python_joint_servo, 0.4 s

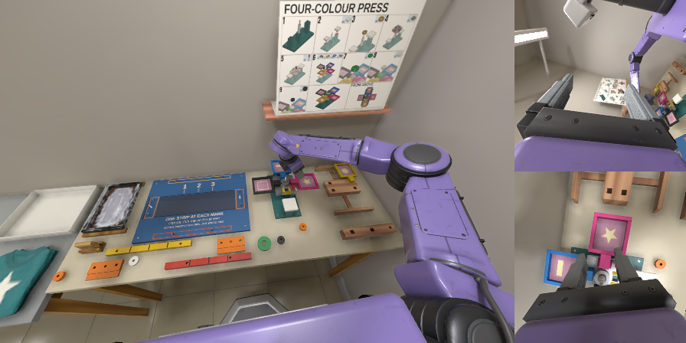R joints 97 34 68 85 42 106 92, 584 -252 982, 13 -43 -90, -96 -29 0, 50. L joints 152 126 83 138 16 -75 80, 215 253 1434, 14 -97 20, 0 -20 -98, 94. Torso joints 827. Base. Head -8 49. Camera 127 -11 1540, 65 -10 -75, -15 -99 0
right.servo_j([1.698, 0.595, 1.186, 1.491, 0.731, 1.855, 1.612])
right.gripper.move(0.050)
left.servo_j([2.656, 2.194, 1.454, 2.412, 0.280, -1.301, 1.393])
left.gripper.move(0.094)
torso.move(0.827)
base.move(0.000, 0.000, 0.000)
head.move(-0.146, 0.854)

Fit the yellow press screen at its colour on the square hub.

right.servo_j([1.681, 0.885, 1.184, 1.595, 0.777, 1.554, 1.277])
